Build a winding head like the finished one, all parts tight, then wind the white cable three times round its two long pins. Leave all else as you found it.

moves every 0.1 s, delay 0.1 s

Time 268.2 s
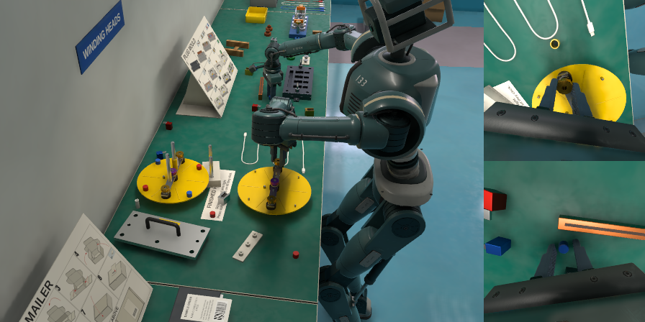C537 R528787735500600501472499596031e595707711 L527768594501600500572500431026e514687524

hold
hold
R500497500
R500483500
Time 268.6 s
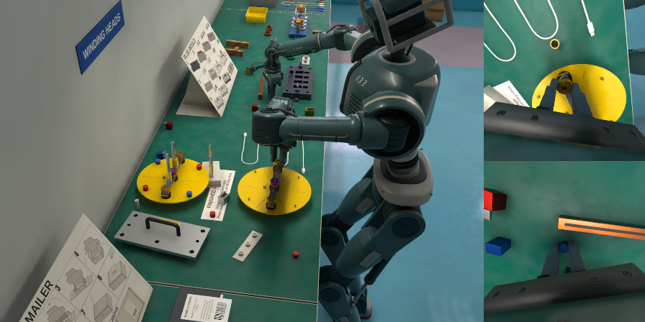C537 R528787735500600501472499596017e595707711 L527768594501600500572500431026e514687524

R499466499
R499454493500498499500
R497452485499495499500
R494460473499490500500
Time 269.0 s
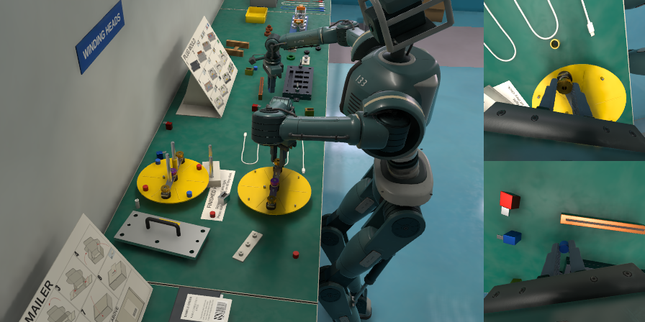C537 R528772733500600501471499596016e598701713 L527768594501600500572500431026e514687524

R491471461500487500500
R489483452500484500500
R487492449500483500500
R487498447499482499500
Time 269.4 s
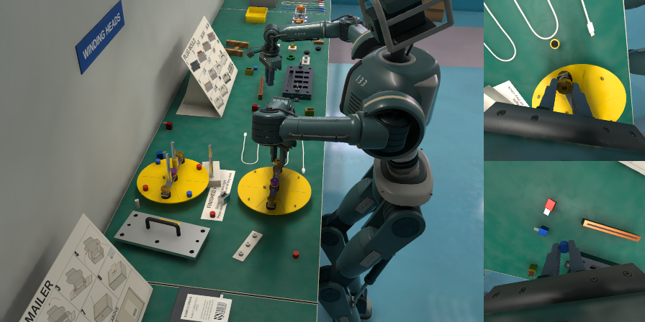C537 R524762719499600501455499589016e598700713 L527768594501600500572500431026e514687524

R487499448499482499500
R488499446499482500500
R488499447500482500500e479506494
R488499447500482500500
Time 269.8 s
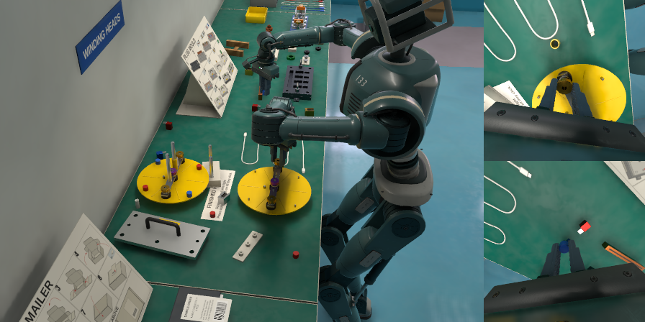C537 R518761694500600500431500573016e589704711 L527768594501600500572500431026e514687524

R487499447500482500500
R487500447499482500500
R487499448499482500500
R489499454500484500500
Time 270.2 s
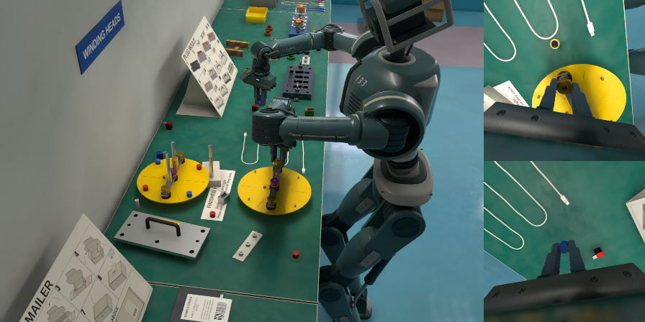C537 R513761675500600500417500555016e580707707 L527768594501600500572500431026e514687524

R491499462500487500500
R495499478500493500500
hold
hold
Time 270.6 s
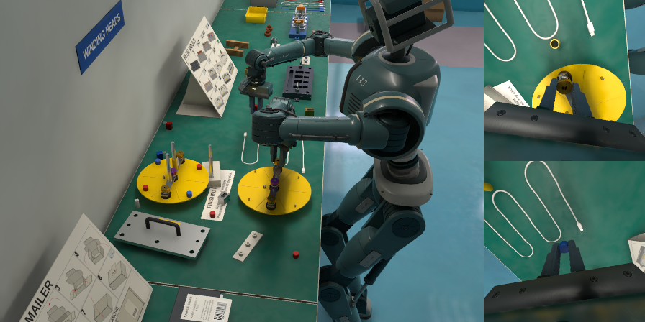C537 R509761659500600500408500539016e570710701 L527768594501600500572500431026e514687524

hold
L500502500
L500504500500504500500
L500504500500523500500
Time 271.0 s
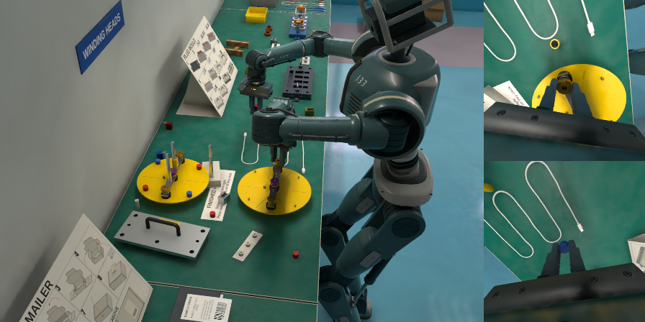C537 R509761659500600500408500539016e570710701 L527769594501600500572500431026e514687524

L500502500500545500500
R500501500 L500502500500557500500
L500502500500560500500
L500502500500559500500e500495502
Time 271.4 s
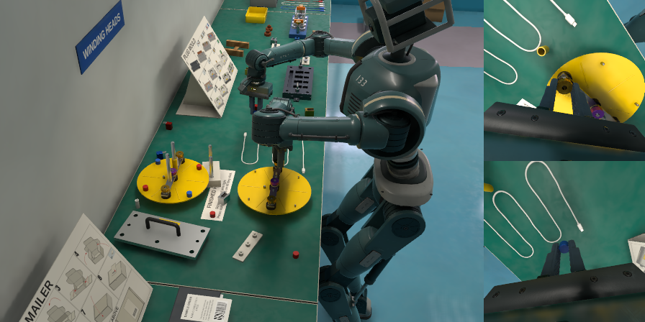C537 R509761659500600500408500539016e570710701 L527769594501600500517500401026e514687525

L500502500500559500500
L500502500500560500500
L500502500500560500500
L500502500500559500500
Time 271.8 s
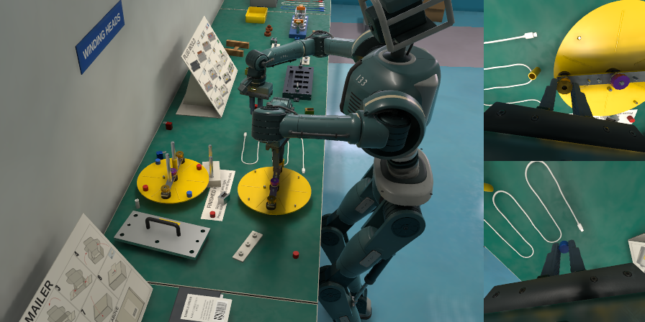C537 R509761659500600500408500539016e571710701 L527769594501600500446500416026e514686525

L500502500500560500500
L500502500500560500500
L500502500500560500500
L500502500500560500500e500497501
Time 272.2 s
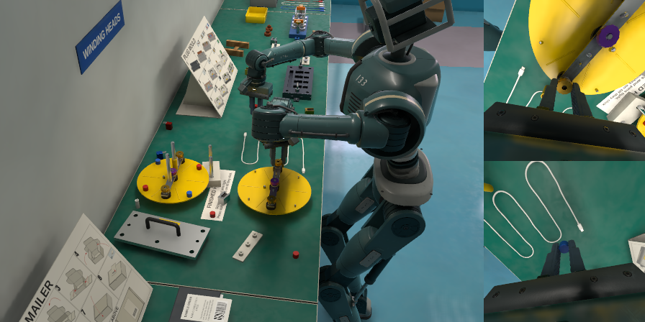C537 R509761659500600500408500539016e571710701 L527769594500600500400500494026e514685526

L501502500500560500500
L501502500500560500500
L500502500500560499500
L500501500500560499500
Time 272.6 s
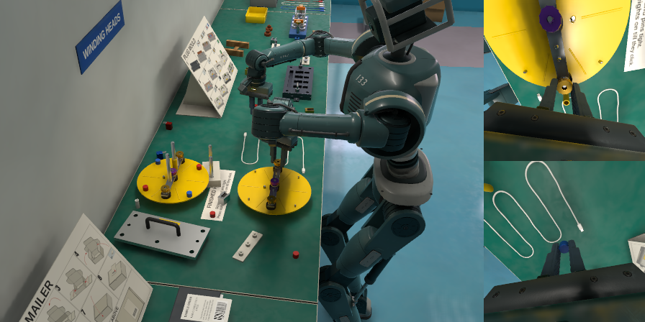C537 R509761659500600500408500539016e571710701 L527769594500600500430500571026e514684526

L500501500500559500500
L500501500500559500500
L500501500500560500500
L500501500500559500500e500497500
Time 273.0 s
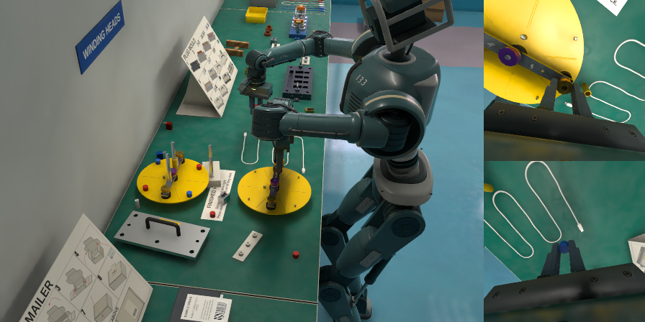C537 R509761659500600500408500539016e571710701 L527769594500600500506500600026e514684526

L500501500500560500500
L500501500500559500500
L500501500500559500500
L500501500500560500500
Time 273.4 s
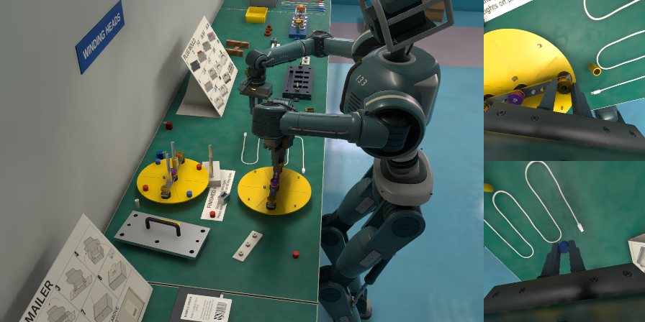C537 R509761659500600500408500539016e570710701 L527769594500600500579500561026e514684526

L500501500500555500510
L500501500500537500509
hold
hold
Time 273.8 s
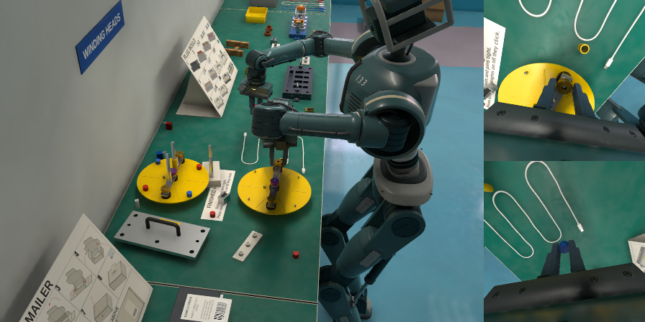C537 R509761659500600500408500539016e571710701 L527770594500600500600500502035e514684526

hold
hold
L500500500500476500500e500497500
L500500500500451500500
L500500500500439500500
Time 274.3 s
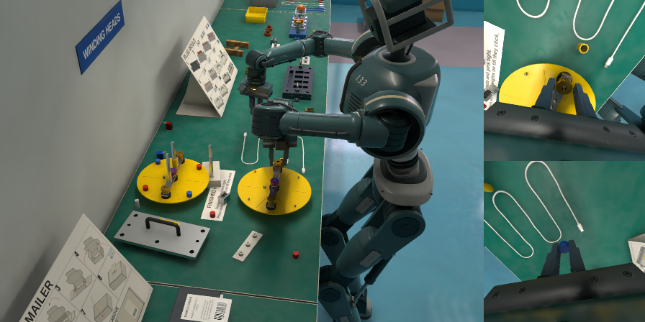C537 R509761659500600500408500539016e571710701 L527770594500600500599500514035e514683526

L500500500500439500500e500501500
L500500501500438500500
L500500501500439500500
L501501500500439500500e500501500
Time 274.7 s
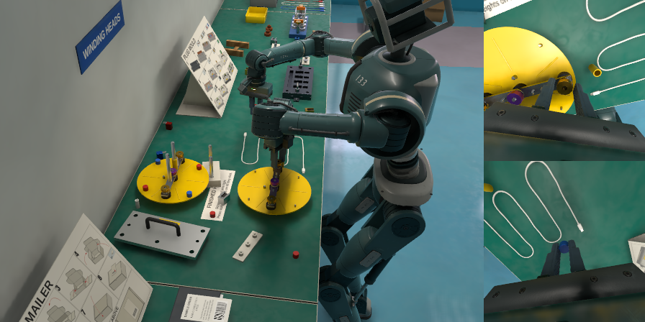C537 R509761659500600500408500539016e571710701 L527770594500600500543500590035e514684527

L500500500500439500500
L500500500500438500500
L500500500500438500500
L500500500500439500500e500500500
